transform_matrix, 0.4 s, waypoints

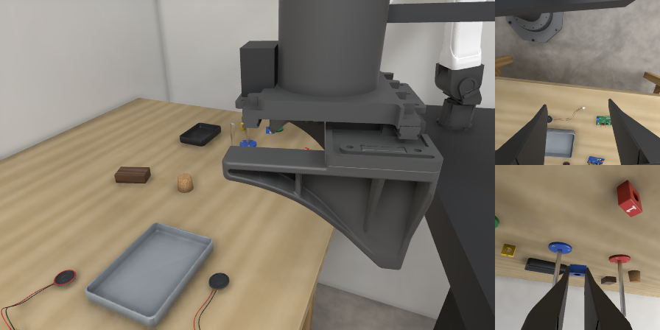R 456 -210 61, 69 14 -71, -20 98 0, 19. L 307 299 220, -2 2 -100, -3 100 2, 75. Camera 353 502 366, 20 -85 -49, -98 -22 -2
right matrix: -0.696 -0.196 0.691 0.456 -0.142 0.981 0.136 -0.210 -0.704 -0.003 -0.710 0.061; gripper: 0.019
left matrix: -0.999 -0.026 -0.023 0.307 -0.027 0.999 0.024 0.299 0.022 0.025 -0.999 0.220; gripper: 0.075

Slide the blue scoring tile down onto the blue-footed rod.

right matrix: -0.689 -0.160 0.707 0.504 -0.114 0.987 0.112 -0.226 -0.716 -0.003 -0.698 0.148; gripper: 0.009
